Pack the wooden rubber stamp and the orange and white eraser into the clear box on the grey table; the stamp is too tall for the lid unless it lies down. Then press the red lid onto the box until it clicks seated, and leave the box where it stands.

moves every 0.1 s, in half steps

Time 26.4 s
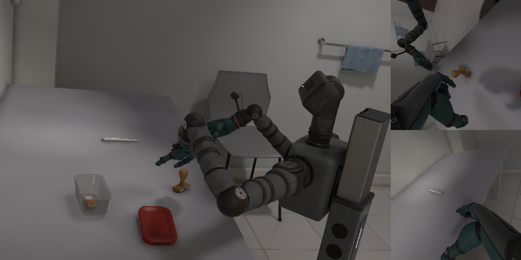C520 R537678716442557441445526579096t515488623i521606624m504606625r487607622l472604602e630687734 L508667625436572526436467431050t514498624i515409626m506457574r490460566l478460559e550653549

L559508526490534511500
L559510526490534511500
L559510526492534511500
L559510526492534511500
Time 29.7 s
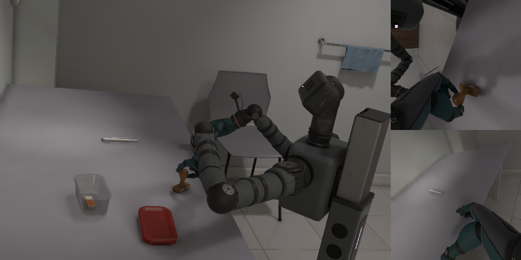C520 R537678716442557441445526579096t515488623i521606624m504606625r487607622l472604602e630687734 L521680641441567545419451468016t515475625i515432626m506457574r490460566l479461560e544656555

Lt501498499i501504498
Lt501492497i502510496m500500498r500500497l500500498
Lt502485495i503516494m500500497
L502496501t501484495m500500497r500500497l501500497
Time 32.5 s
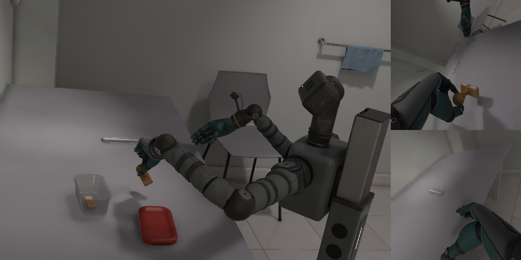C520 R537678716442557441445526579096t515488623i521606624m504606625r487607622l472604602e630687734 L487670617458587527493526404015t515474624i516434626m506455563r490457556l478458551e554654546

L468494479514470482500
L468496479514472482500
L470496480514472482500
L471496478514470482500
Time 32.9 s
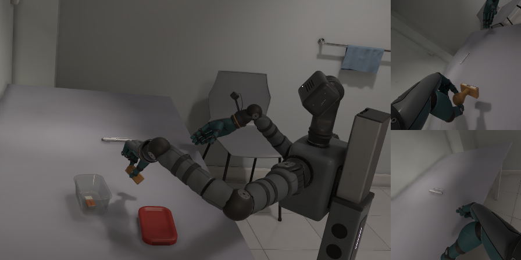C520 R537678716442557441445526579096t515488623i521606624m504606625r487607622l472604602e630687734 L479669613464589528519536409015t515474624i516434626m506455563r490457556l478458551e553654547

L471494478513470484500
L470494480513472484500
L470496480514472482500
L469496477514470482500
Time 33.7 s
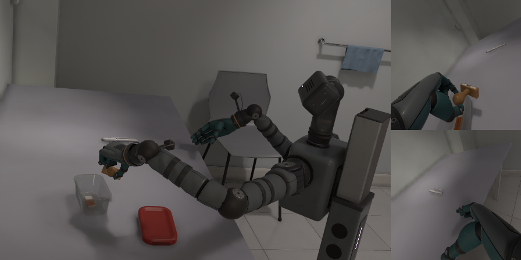C520 R537678716442557442445526579096t515488623i521606624m504606625r487607622l472604602e630687734 L465668602477591534568540439015t515474624i516434626m506455563r490457556l478458551e550655549

L469496477514472482500
L470496480513470484500
L471496478513470484500
L473496479513472484500e482496518
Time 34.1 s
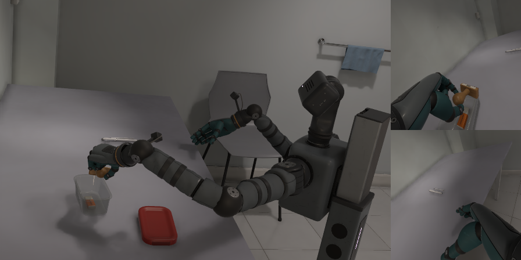C520 R537678716442557442445526579096t515488623i521606624m504606625r487607622l472604602e630687734 L457668598481590539585535460015t515474624i516434626m506455563r490457556l478458551e546656553

L479496484509478487500e485494515
L488498489506486492500
hold
L500498500500498500500
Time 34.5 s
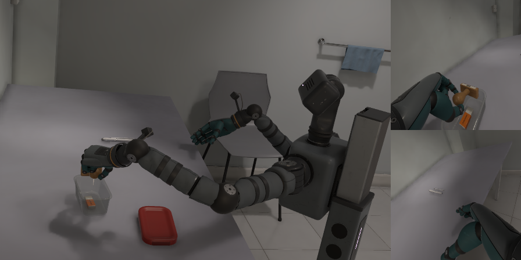C520 R537678716442557442445526580096t515488623i521606624m504606625r487607622l472604602e630687734 L454668595483589542591531472015t515474624i516434626m506455563r490457556l478458551e545655554

hold
hold
L504498500500500500500
hold
Re490508502 L504504500500498500500e495514506
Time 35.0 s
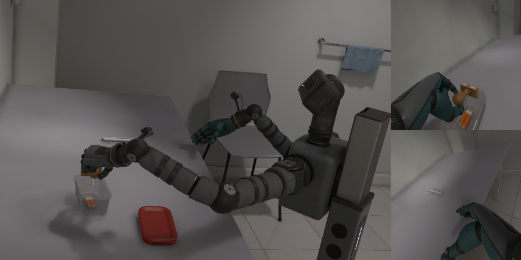C520 R537678716442557442445526579096t515488623i521606624m504606625r487607622l472604602e630687734 L454668595483589542591530472015t515474624i516434626m506455563r490457556l478458551e545655554

L502518501501496498500e499516502
L502536501503496499500
L503552499503494499500
L504560500501494498500
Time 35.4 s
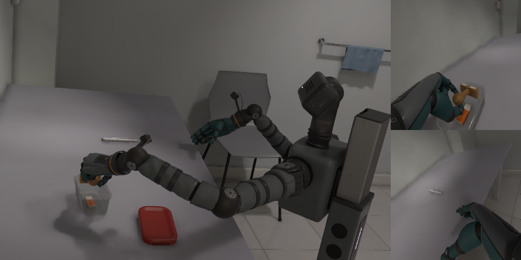C520 R537678716442557441445526579096t515488623i521606624m504606625r487607622l472604602e629688734 L454675595483589542592530475015t515474624i516434626m506455563r490457556l478458551e546657553

L502556501
L502544501
L503526499
L504512500
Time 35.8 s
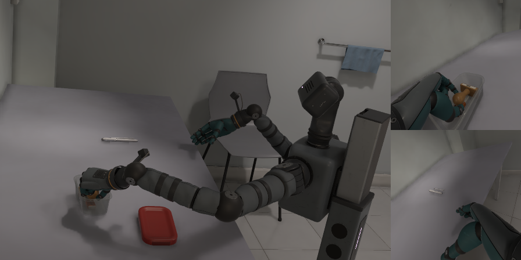C520 R537678716442557441445526579096t515488623i521606624m504606625r487607622l472604602e629688734 L453685595483589542593529477015t515474624i516434626m506455563r490457556l478458551e548659551

hold
hold
hold
Lt501492499i500508498
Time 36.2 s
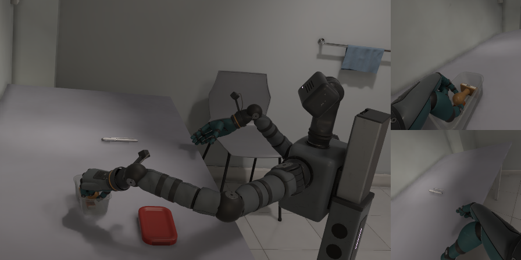C520 R537678716442557441445526579096t515488623i521606624m504606625r487607622l472604602e629688734 L454686595482589542593529477015t515474624i516434626m506455563r490457556l478458551e548659551

Lt499500500i500501500
Lt500501500i500499500
Lt501501500i501498500
Lt501501500i501498500
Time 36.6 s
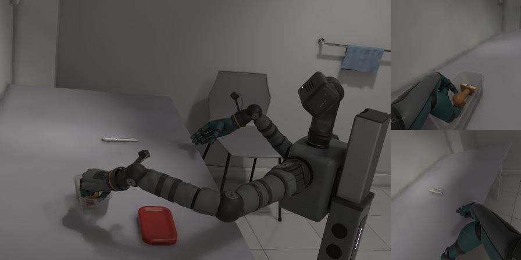C520 R537678716442557442445526579096t515488623i521606624m504606625r487607622l472604602e629688734 L454686595482589542593529477018t515477624i516432626m506455563r490457556l478458551e548659551

Lt500502500i500498500
hold
hold
hold
hold
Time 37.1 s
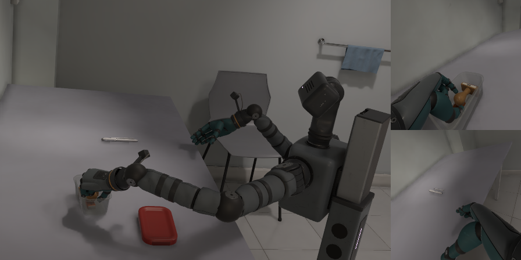C520 R537678716442557441445526579096t515488623i521606624m504606625r487607622l472604602e629688734 L454686595482589542593529477020t515478624i516430626m506455563r490457556l478458551e548659551

L502494501
L502482501
L504462500t500500499
L513442498499498497500t500499500i500498500m500501505r500502504l501502502
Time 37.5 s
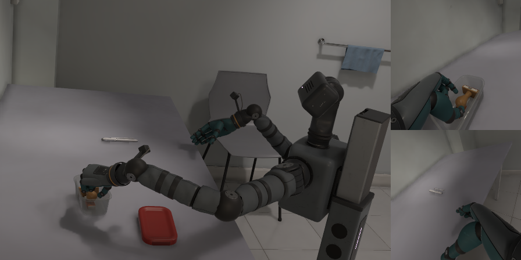C520 R537678716442557441445526579096t515488623i521606624m504606625r487607622l472604602e629688734 L454681595483589542593529477021t515478624i516430626m506456563r490457556l478458551e548658551

L530436491496492495500t499500500m500500506r500501503l501503503
L554444483489486492500t500500501m500500506r500502506l500501504
L573456477483480489500m500500506r500500504l500501504
L582466473481476488500i499500500m500501505r500500504
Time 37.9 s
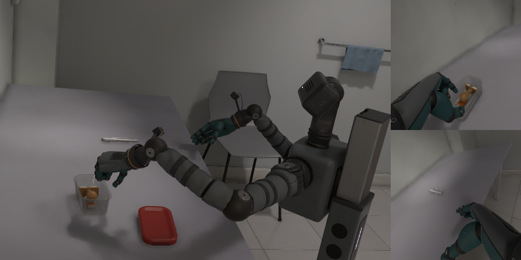C520 R537678716442557441445526579096t515488623i521606624m504606625r487607622l472604602e629688734 L466670590484594531597521486021t515478625i516428626m506456572r490459562l478461556e553655547

L586478470480476487500r500500502
L586488470479476484500r500500502l501500502
L587498471479476484500r500500502
L587504471479476484500e529496484
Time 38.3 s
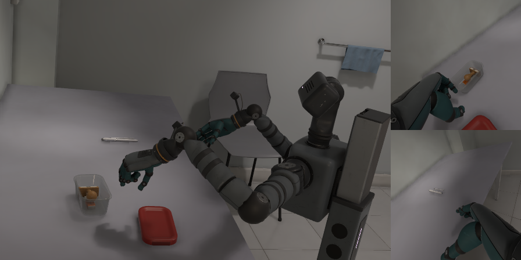C520 R537678716442557441445526579096t515488623i521606624m504606625r487607622l472604602e629688734 L485668583490599514599510503021t515478625i515427626m506457574r490459565l479461558e562651541

L587512471480476483500r500501501l500500501
L585520472480476483500r500501501
L573524477482480486500
L552520482487486491500
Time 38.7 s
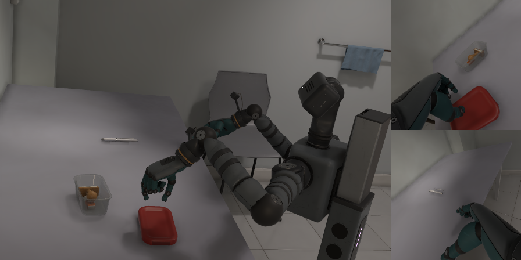C520 R537678716442557441445526579096t515488623i521606624m504606625r487607622l472604602e629688734 L501672577498600499598502519021t515478625i515427626m506457574r490460566l479461559e570650537

L532512490493492492500
hold
hold
L502500501
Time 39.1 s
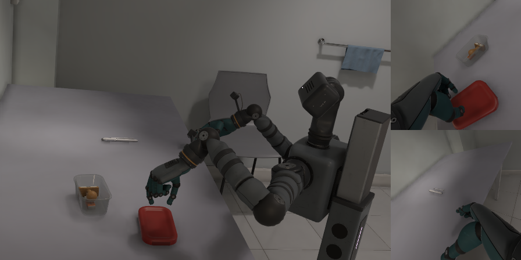C520 R537678716442557441445526579096t515488623i521606624m504606625r487607622l472604602e629688734 L504673576501600498598500521021t515478625i515427626m506457574r490460566l479461559e571650537

hold
Lt500502500i500497500m500499502
Lt499515501i500482499m499496511r500501505l500500502
Lt499535497i502462492m498473535r498491529l501500515
Lt499547487i502458487m497436537r496457547l496480540
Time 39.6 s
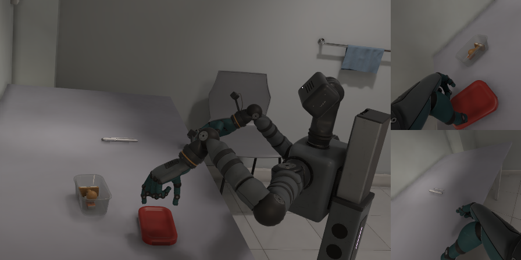C520 R537678716442557441445526579096t515488623i521606624m504606625r487607622l472604602e629688734 L504673576501600498598500521068t514503625i516398622m505442602r489457587l480462571e571649537

Lt500539483i504467485m499423518r494420533l492438538
Lt500523485i505479488m500446499r497428509l488418507
Lt501510491m501476494r502460493l494440485
Lm500490496r503483492l499475481
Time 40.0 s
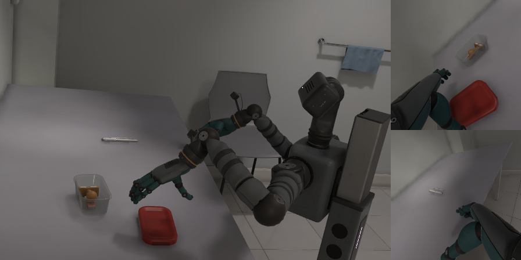C520 R537678716442557441445526579096t515488623i521606624m504606625r487607622l472604602e629688734 L504673576501600498598499521096t515535607i521371607m504373610r486377609l468380590e571649537

Lr502490495l501492491
L502504501t500495506i500507506m500505505r501502504l503507507
L503514499t500488510i500512510m500512510r500511509l503508509
L503528499t500488509i500513510m500512510r500513510l502510509
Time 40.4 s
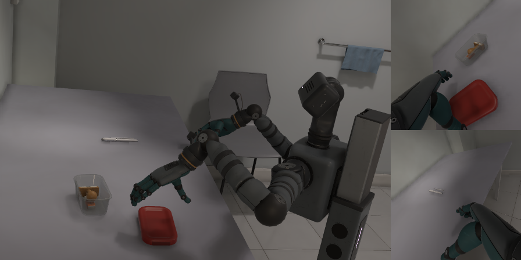C520 R537678716442557441445526579096t515488623i521606624m504606625r487607622l472604602e629688734 L504676576501600497598500521096t515528614i521379615m504379616r488379613l471384594e572649536

L503544499t500490506i500513509m500513509r500512508l501505504
L503550499i500507504m500506504r500505503l500505504
L503548499i500505503m500505503r500504502
L502540501499502502500t500497502m500502501
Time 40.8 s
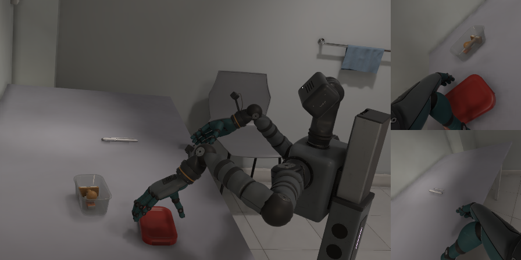C520 R537678716442557441445526579096t515488623i521606624m504606625r487607622l472604602e629688734 L504686576501600497598499520096t515520619i521388621m504388623r488388619l472392600e576648535

L502534501t500497502i500503502m500503501
L503526499500500500500t500492502i500508503m500505501
L503518499t500501499i500500499m500500499
L502510501t500501500i500498499m500498500
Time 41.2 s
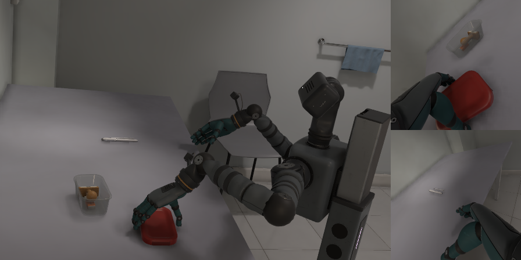C520 R537678716442557441445526579096t515488623i521606624m504606625r487607622l472604602e629688734 L504692576501600497598500520096t515516620i521392623m504391623r488389619l472392600e577648535

hold
Lm500499500
hold
hold
Lt500493503i500506503m500507502r500505503l500507505
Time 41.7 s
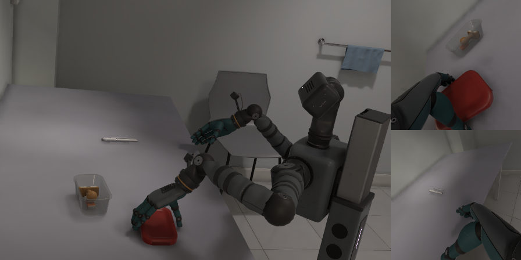C520 R537678716442557441445526579096t515488623i521606624m504606625r487607622l472604602e629688734 L504692576501600497598500520096t515517621i521390622m504389623r488389619l472392600e577648535

Lt500488503i500512503m500512502r500511503l500512507
Lt500487503i500512503m500512502r500512502l500510506
Lt500498500i500501500r500511500l500504502
Lt500499500i500504501m500502500r500502500l500502501
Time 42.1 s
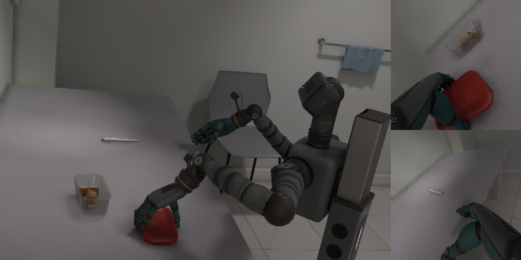C520 R537678716442557441445526579096t515488623i521606624m504606625r487607622l472604602e629688734 L504692576501600497598500520096t515511623i521398625m504400625r488401621l472404606e577648535

Lt500482503i499512502m500504500r500502500
Lt500465504i499520503m500508501r500503501
Lt500461502i499520502m500510500r500505501
L503492499t500460502i500525501m500516499e496510500
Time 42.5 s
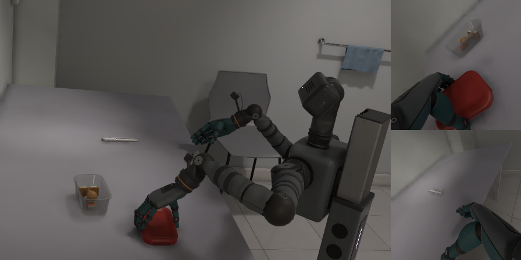C520 R537678716442557441445526579096t515488623i521606624m504606625r487607622l472604602e629688734 L504692576501600497598500520093t515508624i521400625m504400625r487400622l472405607e577648535

L503482499t500458502i500527500l501504502
L499468502t500458502
L495452506499498502500i500524501m501514500
L478450516496498503500
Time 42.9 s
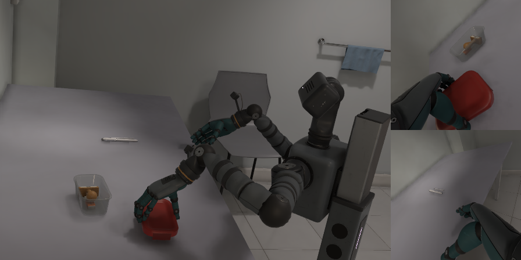C520 R537678716442557441445526579096t515488623i521606624m504606625r487607622l472604602e629688734 L503685576500600497598500521093t515510624i521402625m504401625r487401622l473409608e575649536

L454458528495496504500
L435468538495492506500
L427474545491492509500
L423478548491492509500
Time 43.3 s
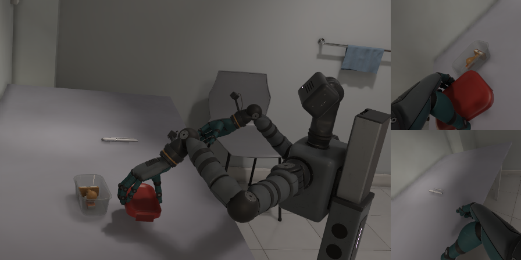C520 R537678716442557442445526580096t515488623i521606624m504606625r487607622l472604602e629688734 L487677585496600491596506525093t515509624i521401625m504401625r487401622l473409608e556654544

L423478548491490509500
L424476546491490509500
L421474547492492511500e435506581
L422476545492492511500
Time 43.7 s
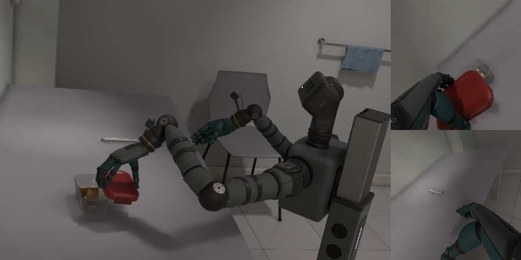C520 R537678716442557442445526580096t515488623i521606624m504606625r487607622l472604602e629688734 L469673595491598485594513532093t515509624i521401625m504401625r487401622l473409608e539658562

L425476544490492511500
L435480538491494509500
L454484528494496508500
L475488514
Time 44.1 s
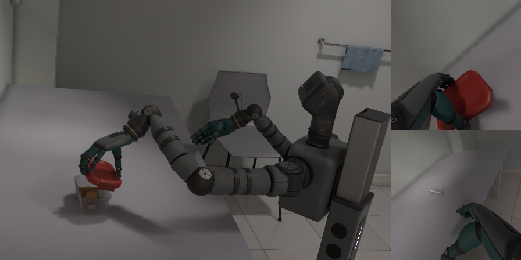C520 R537678716442557442445526580096t515488623i521606624m504606625r487607622l472604602e629688734 L457669602488597480592519535093t515509624i521401625m504401625r487401622l473409608e531656578

Lt499458502i499525501r501504501
hold
hold
L502500501499500502500
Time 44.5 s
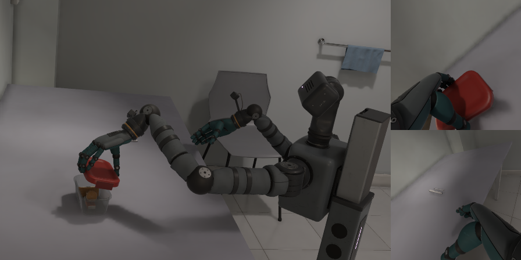C520 R537678716442557442445526579096t515488623i521606624m504606625r487607622l472604602e629688734 L456669602487597479591520535093t514509624i521402625m504401625r488400622l473409608e530655579

hold
hold
L503506499
L503514499
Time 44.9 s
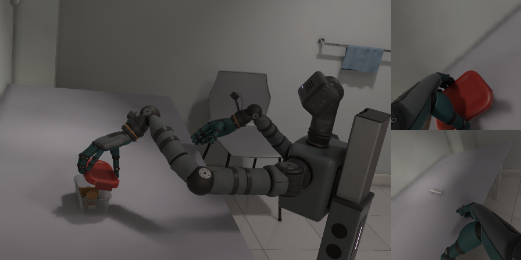C520 R537678716442557441445526579096t515488623i521606624m504606625r487607622l472604602e629688734 L456670602486597479591520535093t514509624i521402625m504401625r488400622l473409608e530656579

L502522501501500498500
L502524501499500497500
L502524501
L501522498t501458503m500515500r500504500
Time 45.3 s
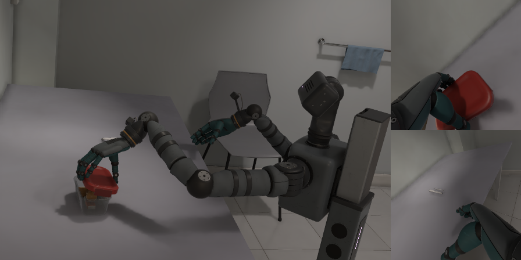C520 R537678716442557441445526579096t515488623i521606624m504606625r487607622l472604602e629688734 L455676602488597479592519535093t514509624i521402625m504401625r488400622l473409608e531658578

L492514494
L484502492
L489498492
L497498489500500500500
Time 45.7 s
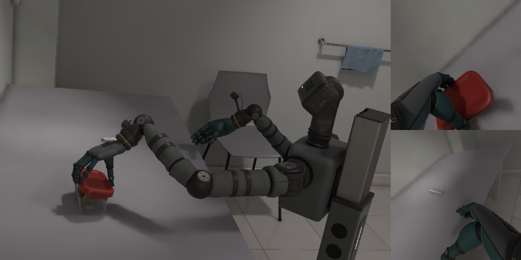C520 R537678716442557441445526579096t515488623i521606624m504606625r487607622l472604602e629688734 L453677600488597479592519535094t515510624i521402625m504401625r488400622l473409608e531659579

L503498486
L506498485
L502498488504500500500
L497500492507500499500
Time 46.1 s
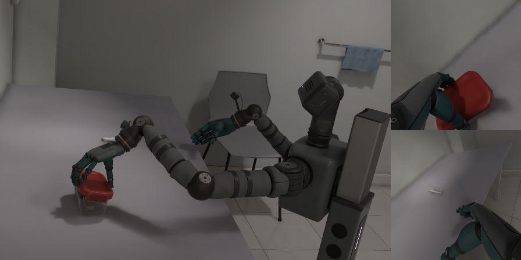C520 R537678716442557441445526579096t515488623i521606624m504606625r487607622l472604602e629688734 L452677597488597481592518535094t515510624i521402625m504401625r488400622l473409608e531659577

L496502495509500496500
L496504498510500489500
L497504501510500485500
L497506501509500482500
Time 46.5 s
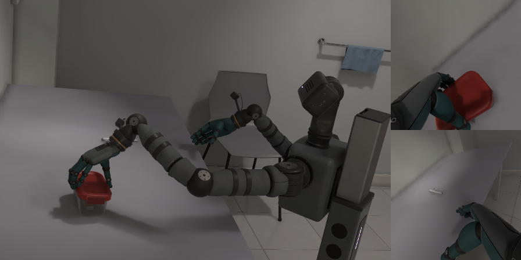C520 R537678716442557442445526579096t515488623i521606624m504606625r487607622l472604602e629688734 L451678597496599487593509536094t515510624i521402625m504401625r488400621l473409608e530657579

L498508499507500483500t502458503r500505501
L501508498504500488500
L503506499503500495500
hold
